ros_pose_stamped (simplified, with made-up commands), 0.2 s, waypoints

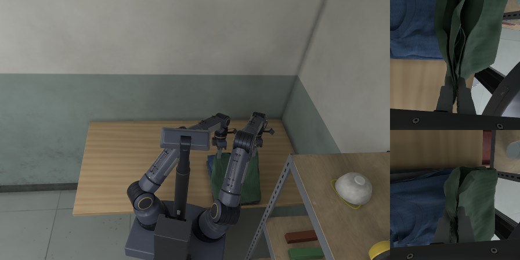R 512 -322 252, -26 -8 -96, -91 -31 27, 8. L 448 -131 251, -26 -8 -96, -91 -31 27, 5. Base. Camera -771 -104 1603, 71 7 -70, 18 -98 8
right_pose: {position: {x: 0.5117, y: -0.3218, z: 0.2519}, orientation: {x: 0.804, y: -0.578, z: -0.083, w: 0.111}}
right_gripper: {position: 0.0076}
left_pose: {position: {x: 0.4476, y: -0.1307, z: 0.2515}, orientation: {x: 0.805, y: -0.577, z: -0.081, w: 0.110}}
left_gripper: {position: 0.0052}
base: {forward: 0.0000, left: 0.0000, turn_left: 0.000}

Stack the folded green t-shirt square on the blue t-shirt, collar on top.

right_pose: {position: {x: 0.5251, y: -0.3175, z: 0.2397}, orientation: {x: 0.800, y: -0.581, z: -0.088, w: 0.119}}
right_gripper: {position: 0.0074}
left_pose: {position: {x: 0.4624, y: -0.1262, z: 0.2396}, orientation: {x: 0.802, y: -0.580, z: -0.086, w: 0.118}}
left_gripper: {position: 0.0000}
